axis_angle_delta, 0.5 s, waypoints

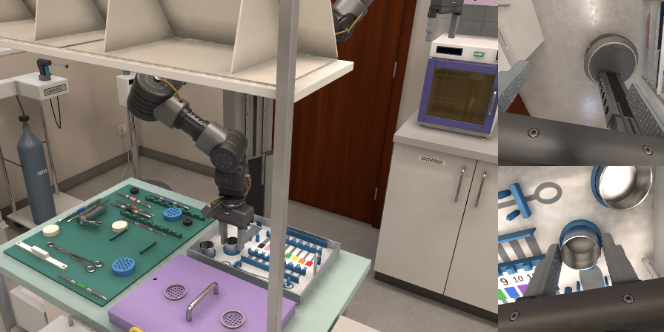R 437 -416 33, 0 0 -100, -91 -41 0, 45. L 399 411 511, 0 0 -100, 0 -100 0, 110. Base. Camera 1314 -957 760, -75 50 -43, 55 83 1

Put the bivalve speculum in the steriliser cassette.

right position: -1.1 -0.8 5.7; rotation: 0.07 0.26 0.96 0.5
left position: 0.0 0.0 -0.1
base: 0.0 0.0 0.0
